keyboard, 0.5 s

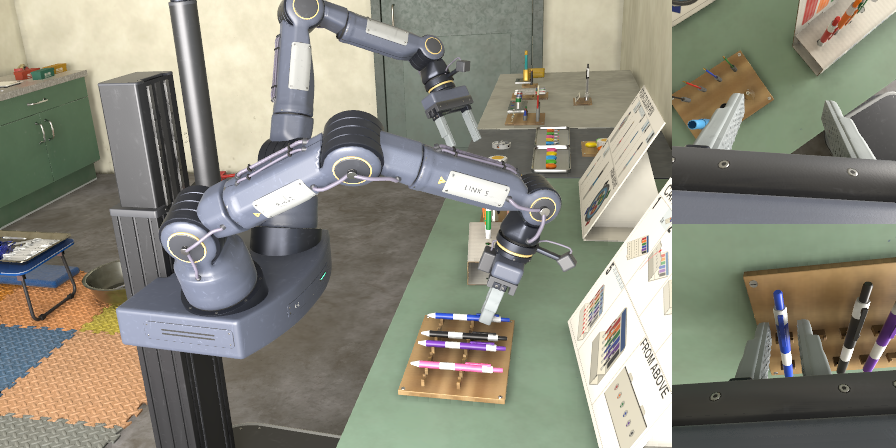R 217 606 1147, -33 94 9, -28 0 -96, 24. L 262 425 1664, 30 85 -44, -82 0 -58, 70. Base. Camera 640, -3 34 94, 100 8 0

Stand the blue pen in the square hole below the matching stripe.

R> f5 x16 L> x1
